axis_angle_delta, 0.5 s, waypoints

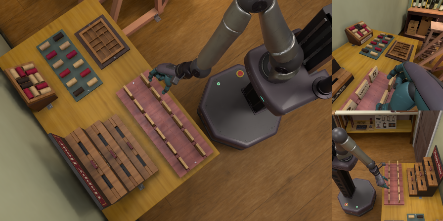R 501 -155 154, 49 23 -84, 34 -94 -6, 41, tips 15 8 125, 16 85 125, 6 44 75, -10 40 66, -21 39 60. Base. Camera 626 193 1465, -8 -18 -98, -90 43 0

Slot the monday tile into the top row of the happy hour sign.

position: 0.9 0.1 -6.7; rotation: -0.25 -0.51 -0.82 9.5; thumb: 0.0 0.0 0.0; index: 0.0 0.0 0.0; middle: 0.0 0.0 0.0; ring: 0.0 0.0 0.0; little: 0.0 0.0 0.0
